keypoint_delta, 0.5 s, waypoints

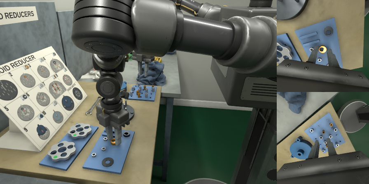R 25 349 966, 0 100 0, 86 0 -51, 25. L -85 428 522, 0 100 0, 76 0 -65, 31. Base. Camera 1306, 0 43 90, 100 0 0

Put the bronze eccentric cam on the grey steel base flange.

L499511500500500500502500501 B500500500
